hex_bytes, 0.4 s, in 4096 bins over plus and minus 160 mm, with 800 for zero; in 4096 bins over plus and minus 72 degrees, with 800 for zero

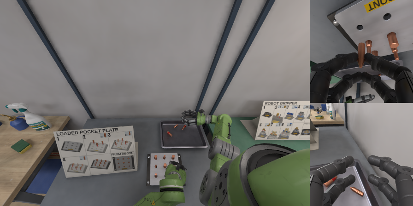R 212 637 527, -91 26 33, 32 -9 94, 22, tips 19 -19 146, 18 19 146, -18 19 146, -18 -19 146. L 121 670 196, 26 82 52, -90 1 45, 7, tips 18 11 146, 18 -12 146, -18 -4 146, -18 6 145. Base. Camera 776, 0 68 73, 100 0 0

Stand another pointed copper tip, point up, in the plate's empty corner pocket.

800800800800800800D268008008008008008008008008008008008008E07EC90A800800800FFF800800800800800800800800800800800800800800800
